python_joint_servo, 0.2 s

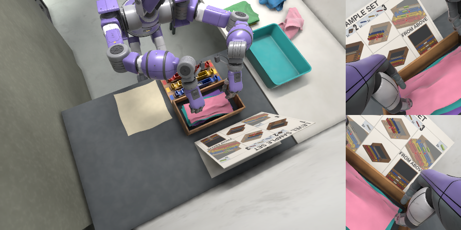R joints 146 6 -88 67 72 -78 52, 666 68 133, 3 -5 -100, 98 18 2, 12, tips 15 28 124, 15 66 126, 7 44 74, -10 41 66. L joints 131 55 -69 94 73 -80 39, 637 251 113, 1 -9 -100, -100 1 -1, 12, tips 15 -28 125, 15 -67 126, 6 -43 74, -10 -40 66. Torso joints 211. Base. Camera 918 -153 933, -29 13 -95, 31 95 4
right.servo_j([2.547, 0.098, -1.531, 1.167, 1.261, -1.367, 0.905])
right.gripper.move(0.012)
right.move_thumb(0.015, 0.028, 0.124)
right.move_index(0.015, 0.066, 0.126)
right.move_middle(0.007, 0.044, 0.074)
right.move_ring(-0.010, 0.041, 0.066)
left.servo_j([2.289, 0.957, -1.208, 1.640, 1.278, -1.392, 0.673])
left.gripper.move(0.012)
left.move_thumb(0.015, -0.028, 0.125)
left.move_index(0.015, -0.067, 0.126)
left.move_middle(0.006, -0.043, 0.074)
left.move_ring(-0.010, -0.040, 0.066)
torso.move(0.211)
base.move(0.000, 0.000, 0.000)

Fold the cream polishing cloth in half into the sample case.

right.gripper.move(0.011)
right.move_index(0.014, 0.066, 0.125)
right.move_middle(0.006, 0.044, 0.073)
right.move_ring(-0.010, 0.040, 0.066)
left.servo_j([2.313, 0.953, -1.198, 1.658, 1.293, -1.436, 0.676])
left.gripper.move(0.011)
left.move_index(0.015, -0.066, 0.125)
left.move_middle(0.006, -0.044, 0.074)
